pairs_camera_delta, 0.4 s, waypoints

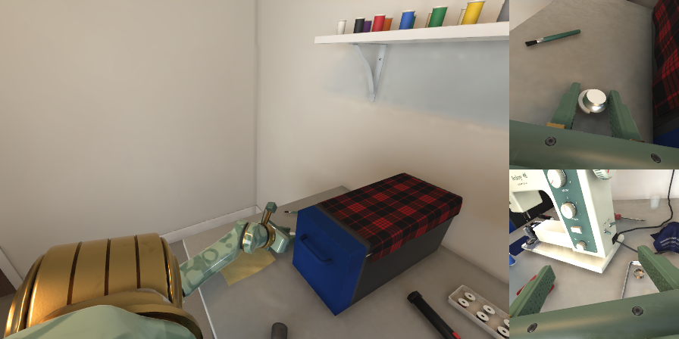R 378 539 -177, 45 -16 88, 88 21 -42, 106. L 122 213 752, 70 17 70, 61 36 -70, 35. Base. Head 63 27. Camera 555, 0 -89 -46

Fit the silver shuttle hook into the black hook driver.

R: position x=+0 y=+0 z=+0 | L: position x=-12 y=-34 z=-10 grip=-4 | base forward=+0 left=+0 turn_left=+0.0
